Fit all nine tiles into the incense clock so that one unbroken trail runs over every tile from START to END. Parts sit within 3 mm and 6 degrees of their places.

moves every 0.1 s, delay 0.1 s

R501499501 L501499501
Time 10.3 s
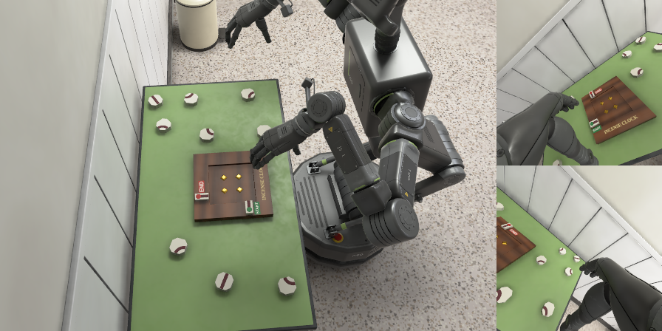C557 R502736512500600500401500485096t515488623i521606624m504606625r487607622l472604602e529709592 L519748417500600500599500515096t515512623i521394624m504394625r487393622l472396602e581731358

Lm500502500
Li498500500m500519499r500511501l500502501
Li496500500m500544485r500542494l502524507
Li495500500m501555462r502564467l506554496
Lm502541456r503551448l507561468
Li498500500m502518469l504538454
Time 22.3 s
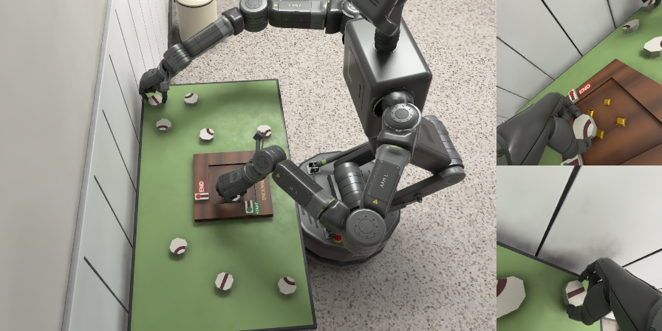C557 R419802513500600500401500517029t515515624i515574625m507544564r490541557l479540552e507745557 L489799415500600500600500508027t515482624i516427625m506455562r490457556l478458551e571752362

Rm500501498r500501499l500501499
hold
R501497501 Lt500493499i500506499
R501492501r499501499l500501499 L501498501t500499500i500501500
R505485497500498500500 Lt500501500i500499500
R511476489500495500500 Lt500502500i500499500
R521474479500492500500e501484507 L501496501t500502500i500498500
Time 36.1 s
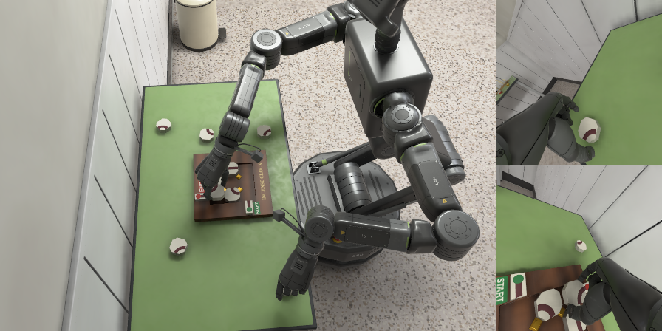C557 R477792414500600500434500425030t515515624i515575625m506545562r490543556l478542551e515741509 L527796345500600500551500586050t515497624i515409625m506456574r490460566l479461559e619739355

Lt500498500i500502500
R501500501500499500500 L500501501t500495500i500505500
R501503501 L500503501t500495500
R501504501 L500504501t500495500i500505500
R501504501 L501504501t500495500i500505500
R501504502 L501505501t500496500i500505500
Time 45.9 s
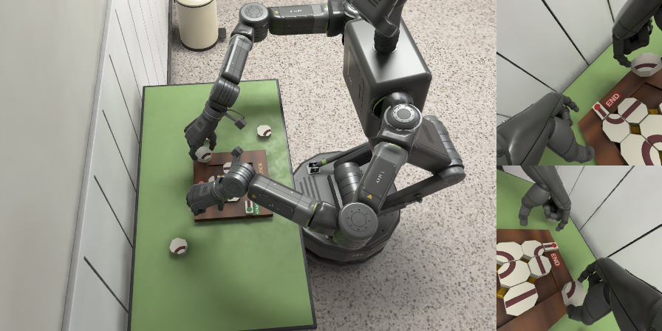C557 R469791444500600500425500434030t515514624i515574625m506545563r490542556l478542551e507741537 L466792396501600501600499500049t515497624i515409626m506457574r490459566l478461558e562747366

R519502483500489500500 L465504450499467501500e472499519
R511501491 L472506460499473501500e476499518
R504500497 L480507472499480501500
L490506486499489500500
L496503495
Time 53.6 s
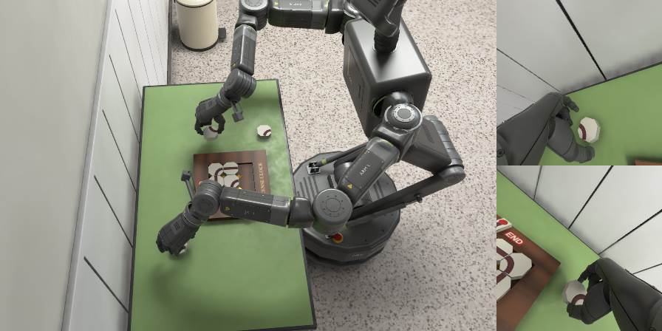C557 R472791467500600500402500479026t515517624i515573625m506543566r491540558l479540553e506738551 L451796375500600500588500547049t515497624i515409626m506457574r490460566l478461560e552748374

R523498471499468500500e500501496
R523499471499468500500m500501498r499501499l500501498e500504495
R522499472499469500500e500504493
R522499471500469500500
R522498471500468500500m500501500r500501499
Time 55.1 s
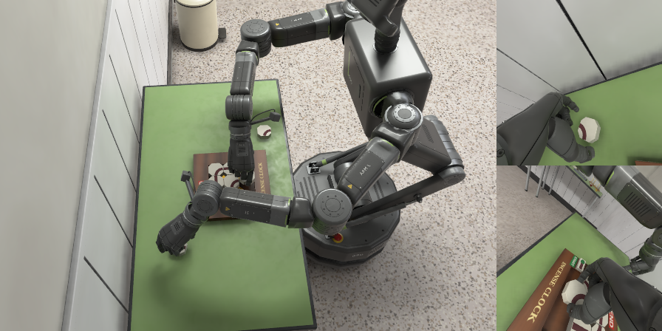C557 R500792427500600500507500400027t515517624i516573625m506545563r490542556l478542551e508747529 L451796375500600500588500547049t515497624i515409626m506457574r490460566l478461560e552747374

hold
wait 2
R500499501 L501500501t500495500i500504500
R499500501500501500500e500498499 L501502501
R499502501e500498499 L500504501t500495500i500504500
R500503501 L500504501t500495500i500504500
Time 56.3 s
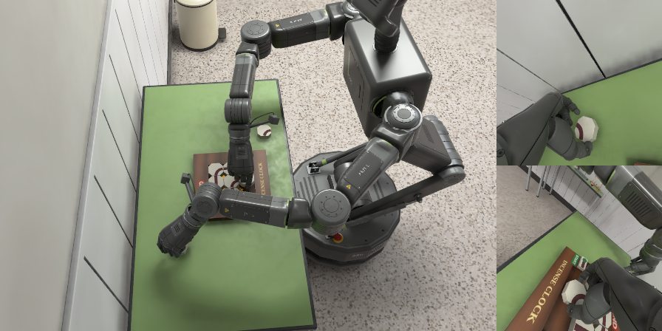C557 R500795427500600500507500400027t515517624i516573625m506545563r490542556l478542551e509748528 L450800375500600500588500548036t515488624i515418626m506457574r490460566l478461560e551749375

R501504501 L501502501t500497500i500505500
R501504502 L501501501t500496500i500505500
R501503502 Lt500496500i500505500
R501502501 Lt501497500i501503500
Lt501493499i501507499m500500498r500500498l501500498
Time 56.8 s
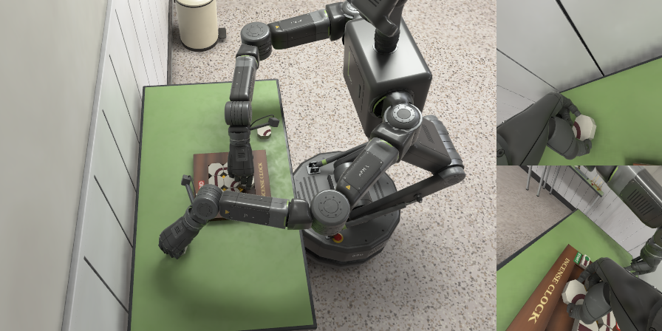C557 R500798427500600500507500400027t515517624i516573625m506545563r490542556l478542551e509750528 L450802375500600500588500548030t514485624i515424626m507457574r490460566l478461560e551750375

Lt501489499i501512498m500500497r500500497
Rt502512498r500501499 Lm500500497l501500497
L501499501t501487499i501513498m500500497r500500497
Lt501487498m500500497r500500497l501500498
Lm500500497r500500497l500500498
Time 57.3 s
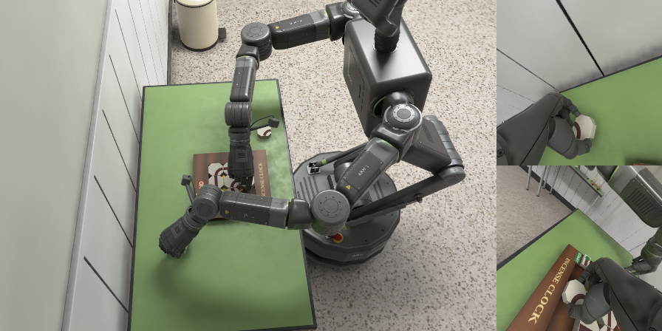C557 R500798427500600500507500400027t516517624i516573625m506545563r490543556l478542551e509750528 L450802375500600500588500548029t515484624i515425625m507457570r490460563l479461556e551750375

Rt500507499i500493499 L501497501
R501498501t500501500i500499500 L501492501m500500497r500500497l500500498
Rt500499500i500501500 L501484501
Rt500499500i500502500 L501476502m500500497r500499497l500499498
R501497502t500498500i500502500 L504474506500502500500
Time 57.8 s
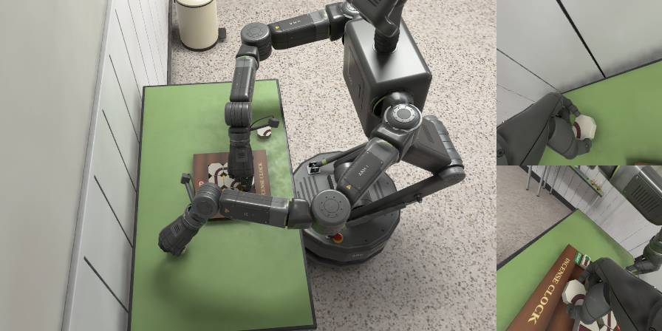C557 R500798427500600500507500400029t516515624i515575626m506545563r490543556l478542551e509750528 L450798374500600500588500548028t515484624i515425625m507457566r490460559l479460554e551749375

R501494502t500498500i500502500 L510477514500507500500
R501490502t499493500i500508500m500499503r500498502l500499502 L519484525500513500500m500499498r500499499l500499498
R501487502t499489500i500513500m500500506r500499503l500499503 L529491538500520500500e521497483
R502486506500498501500t499489500i500513500m500500506r500498507l501498506 L537496549500526500500e525499482
R505488516500494500500t500493500m500500506l500500504 L541498555500529500500m500499500r499499499l500499500e525501484
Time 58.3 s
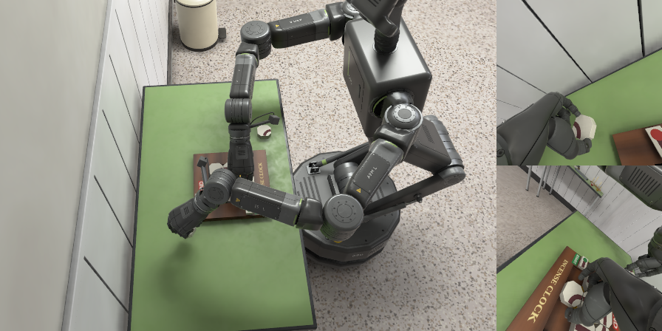C557 R500794428500600500508500400046t515505625i515588626m506545568r490541559l478540554e508747529 L461790389500600500597500523029t515484624i515425625m507456563r490459557l478459551e560746367

R510491530500488500500m500499505r500499503l500500502 L542499557500529500500e522502487
R515495547500481500500m500499504r500500502l500500502 L542500559500530499500e517502490
R518498558500476500500m500499503r500500502 L542499558500530499500e513502493
R520499565500473499500 L542498558501531499500e508501496
R521500566500472499500r500500502l500500502 L542499557501530500500e505501498
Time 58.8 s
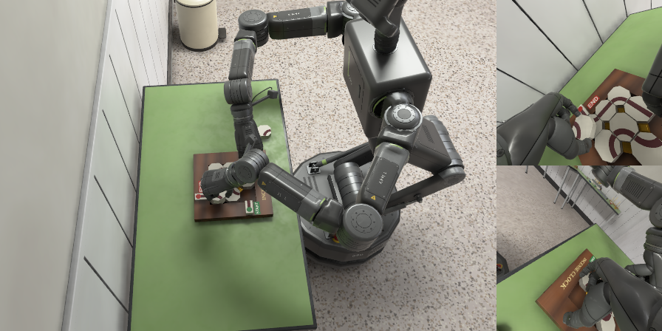C557 R507792451499600500540500408050t515502625i515591626m506543574r490540564l478540558e507750548 L482790417500600499596500471029t515484624i515425625m507455563r490458556l478458551e568746363

R521504566500472499500r500500502 L541501556501529500500
R519506560500474500500 L537502551500527500500
R515508546501480499500l501499501 L528503539500521499500t500488499r500499499
R510508530501487499500e504503517 L518503526501514499500
R505505515501493499500 L509501513
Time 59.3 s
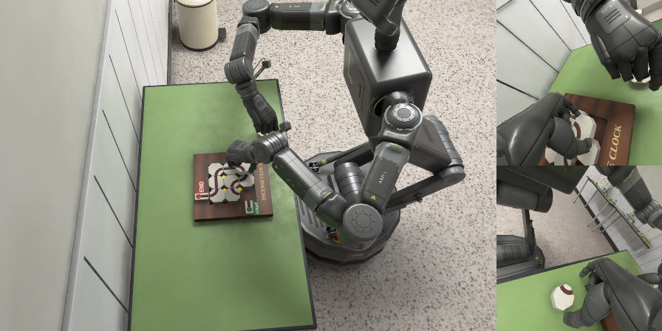C557 R515795476500600499570500429050t515502625i515591626m506543574r490540566l479539560e510755565 L498792438500600499578500437029t515484624i515425625m507455563r490457556l478458551e568748363

R502503506 L504500505500502500500
hold
L501499501500500500500
hold
hold
hold
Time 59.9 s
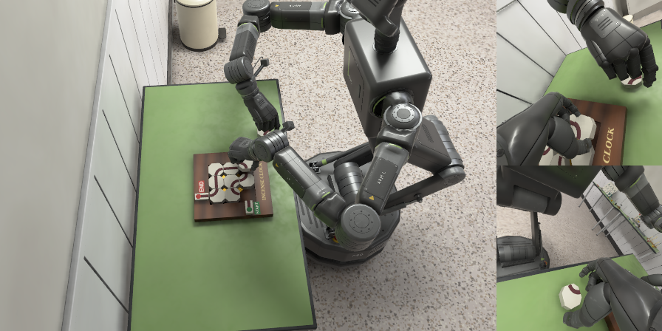C557 R516796478500600500573500431050t515502625i515591626m506543574r490540566l479539560e510755567 L499792440500600500575500434029t514484625i515425625m507455563r490457556l478458551e567748364

hold
hold
L500499500
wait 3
Rt500504500i500497500 L501499501
R500502500i500496500 L501501500
R499504500t500504500 L501504500500501500500
R499505500t500504500i500496500 L501505500
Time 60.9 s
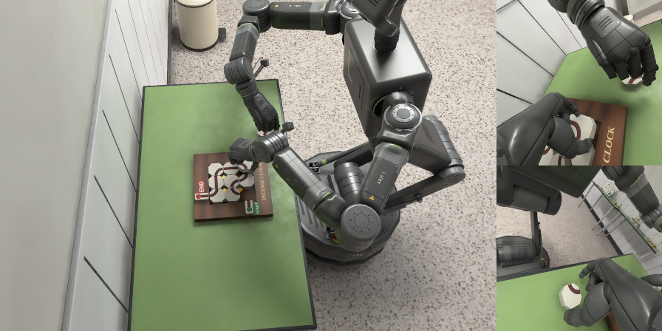C557 R515797478500600500573500431045t516505625i515588626m506543574r490540566l479539560e510755567 L499793440500600500575500434029t514484625i515425625m507455563r490457556l478458551e567749364

R500505501t500504500i500496500 L501505501
R500506501t500504500i500496500 L501504501
R501506501t500504500i500496500 L501504501
R501505501t500504500i500496500 L501504501
R501504501i500496500 L500505501
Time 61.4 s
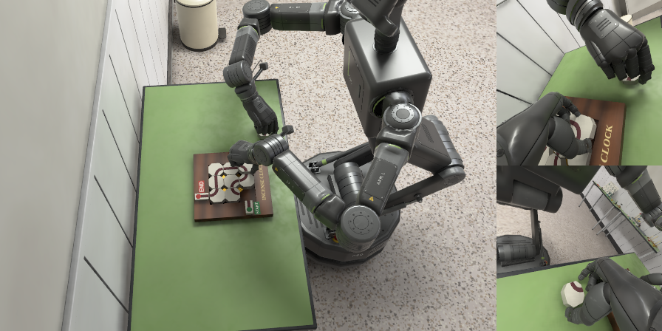C557 R515800478500600500573500431037t516511625i515582626m506543574r490540566l479539560e510757567 L499796440500600500575500434029t514484625i515425625m507455563r490457556l478458551e567750363

R500503501t500503500i500495500 L500504501
R500502501t500503500i500495500 L501503501
Rt500504500i500495500 L501502501
Rt500504500i500494500 L501501501
Rt500503499i500496499 L501500501
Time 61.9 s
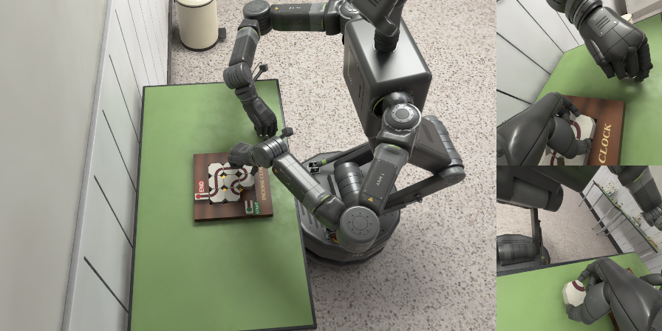C557 R515801478500600500573500431030t515514625i515576626m506543574r490540566l479539560e511758567 L499799440500600500575500434029t514484625i515425625m507455563r490457556l478458551e567751364

Rt500507499i500492498m500500498r500500498l500501498
Rt501512499i501489498m500500497r500500497l501500497
Rm500500497l501500497
Rt500513498i501488498m500500497r500500497l501500497 Lt500489498i502511498
R501495501t500512498m500500497r500500497 Lt500495499i501505499
R501490501m500500497l500500498 Lt500501500i499500500
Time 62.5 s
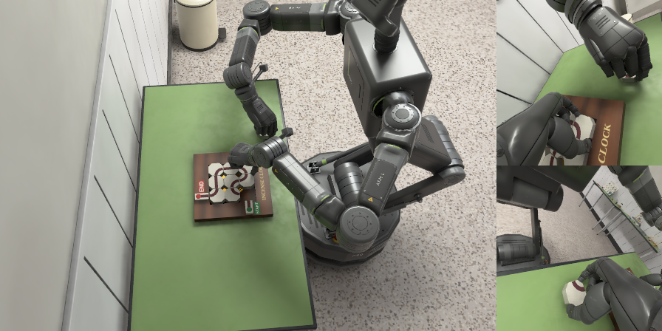C557 R515801478500600500573500431029t515515624i515575625m506543570r490540562l479539556e511758567 L499799440500600500575500434029t514484624i515425625m507455563r490457556l478458551e567751364

R501482501m500500497r500500497l500500498 L501498501i499499500
R501476501 Lt500502500i500498500
R501476500m500500497r500500497l500501498 L501491500t500502500i500498500
R501481499 L501481499t500504500i500496500
R499488495500504500500m500500497r499501498l500501498 L502466493t500508500i500491500m500501505r500502504l501502503e505484496
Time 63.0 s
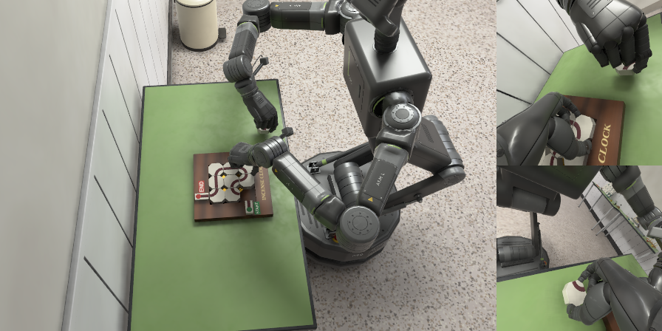C557 R515793478500600500573500431029t515515624i514575625m506543567r491540559l479540553e510754567 L499798440500600500575500434033t514487624i515422625m507455563r490457556l478458551e567751364

R497494488500509500500 L505455483t501512500i501486500m500500506r500501504l500501503e511479493
R495498477500517501500e497494490 L509450468t501515500i501484500m500500506r500502507l500501504
R494500466500524500500m500501499r500501499l500501499e496493485 L512455454t501517499i501487500m500500506l500501502
R492498459499529501500 L514468444t500513498i500487498r500500504l501502504
R491499456499532500500 L515485441m500501504r500500502l501501504
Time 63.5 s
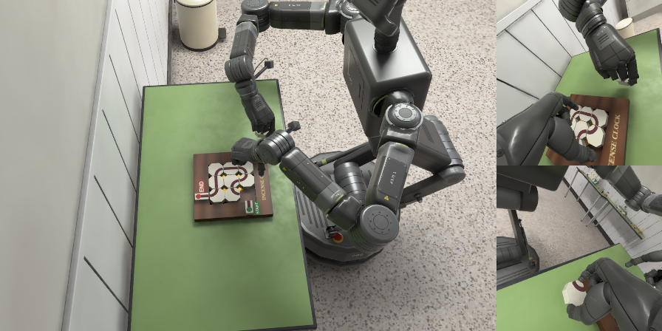C557 R512790467500600501552500414029t515515624i514575625m506544563r490541557l478541551e508750560 L503775424500600500575500434064t515508624i515401626m507456571r490460563l478460555e581741357

R490498455499532500500m500501499r500502499 L515496440t500503499r500500502
R490499456500532501500 L515499440r500500502
R490499456500533501500 L515499441i500499500r500500502l500500501
R491498456499533501500 L515499444
R490498456499532501500e501485457 L512498454
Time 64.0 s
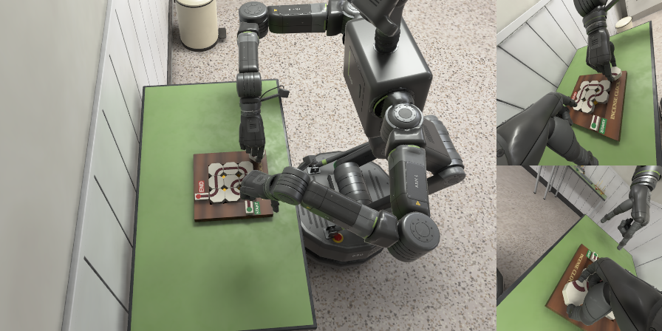C557 R507791443501600501498501400030t515515624i514575625m506545562r490543556l478542551e506745544 L510774393500600501575500434072t515512623i515394624m507456574r490459566l479461559e600741354

R490499456499532501500 L509499466
R490499456499532501500 L505499480
R491500458499531501500 L502498492
R493501465500526501500
R495502474500520501500
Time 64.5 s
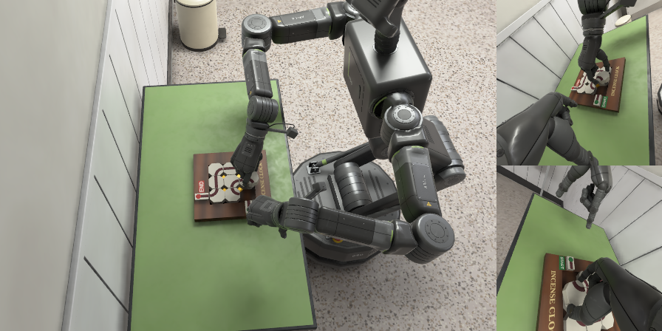C557 R502791421501600500447500416030t515515624i514575625m506545562r490543556l478542551e510741520 L513774380500600500575500434072t515513623i515395624m507456574r490459566l478461560e604741354

R497502486500512501500
R499501495
hold
R500499501
hold
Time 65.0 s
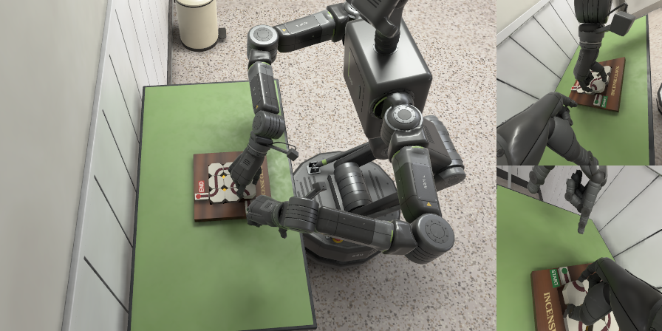C557 R501792416500600500435500424030t515515624i514575625m506545562r490543556l478542551e513741514 L513774380500600500575500434072t515513623i515395624m507456574r490459566l478461560e604741354

R501499501500501500500
hold
hold
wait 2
R501500501499499500500t499512499i502487498
R501502501
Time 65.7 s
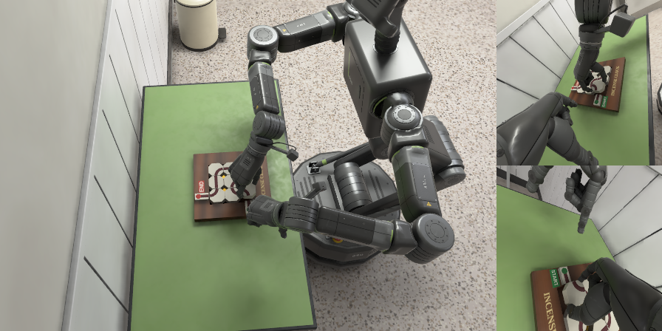C557 R501792415500600500434500425030t515515624i514575625m506545562r490543556l478542551e513741514 L513774380500600500575500434072t515513623i515395624m507456574r490459566l478461560e604741354

R501504501
R501505501
R501505501
R501505501e502500497
R501504501
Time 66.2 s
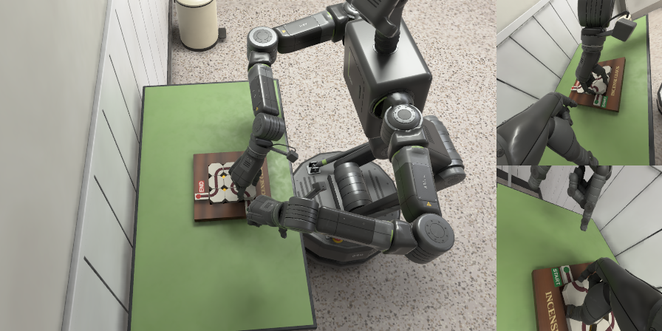C557 R501795415500600500435500424030t513515624i515574625m506545562r490543556l478542551e513743514 L513774380500600500575500434072t515513623i515395624m507456574r490459566l478461560e604741354

R501504501
R501505502t502513498i502488498
R501503501e501509498 L501499501
R501502501e501512498
R501501501e501511498
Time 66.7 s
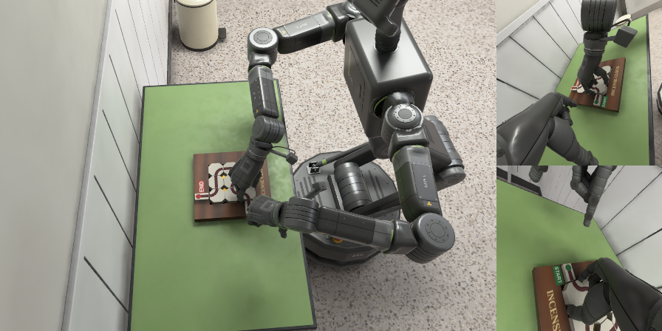C557 R501798415500600500435500424030t514515624i516575625m506545562r490543556l478542551e513746514 L513774380500600500575500434072t515513623i515395624m507456574r490459566l478461560e604741354

R501500501e501506498
hold
hold
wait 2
Rt502512499i500488498
hold
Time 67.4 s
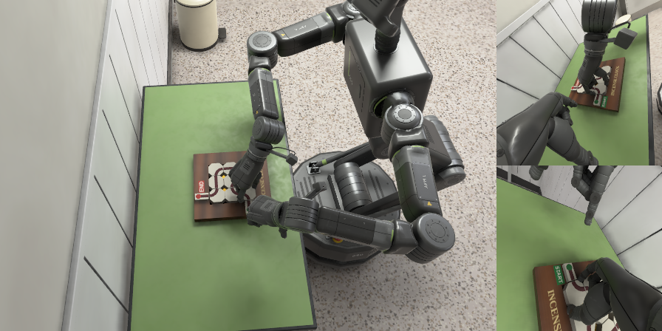C557 R501798415500600500435500424030t514515624i516575625m506545562r490543556l478542551e513747514 L513774380500600500575500434072t515513623i515395624m507456574r490459566l478461560e604741354

hold
hold
Rt501506499i501494499
Rt499500500i501500500
Rt500499500i500501500
R501496502t500498500i500502500
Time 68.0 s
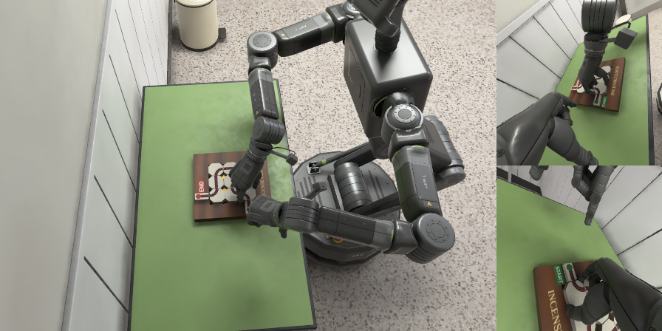C557 R501798415500600500435500424031t515514624i515575625m506545562r490543556l478542551e513747514 L513774380500600500575500434072t515513623i515395624m507456574r490459566l478461560e604741354

R501488502t500498500i500502500
R501476504t500497500i500502500
R500463513t500493500i500509500m500499504r500498504l500499503
R499454525t500488500i500514500m500498507
R498452541t500485500i500517500m500499508r500498507l501498506e489468535
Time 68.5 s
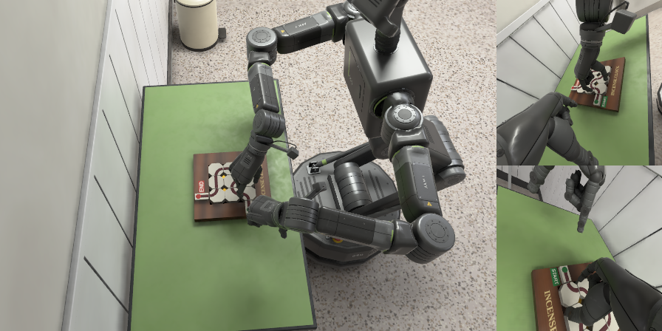C557 R501787419500600499435499424040t515509625i515583625m506544564r490542558l478541552e511740519 L513774380500600500575500434072t515513623i515395624m507456574r490459566l478461560e604741354

R498458554t501485499i501514500m500499507l500499504e489468547
R498472564t501487498i501512499m500500505l500500502
R498489566i500509498r500500502l500500502
R497498567t500495499r500500502
R497500566m500500501r500500502e502503562
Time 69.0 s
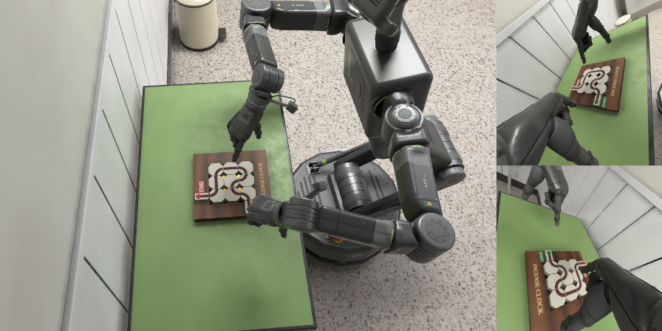C557 R500773444499600499435499424068t515490623i515603625m506543573r490541563l478540557e507733542 L513774380500600500575500434072t515513623i515395624m507456574r490459566l478461560e604741354

R498500564r500500502l501500501e507502561
R499500561l501500501e512501558
R499500549e512504545
R499500535e510504530
R500501519e506502516
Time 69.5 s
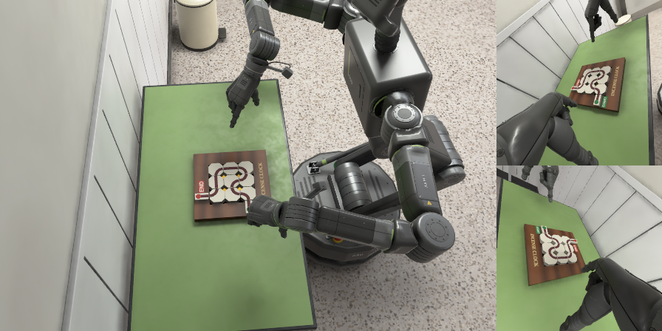C557 R498773474499600499435499424072t515487623i515605624m506543574r490540566l479539559e511734572 L513773380500600500575500434072t515513623i515395624m507456574r490459566l478461560e604741354

R500499508
hold
hold
hold
hold
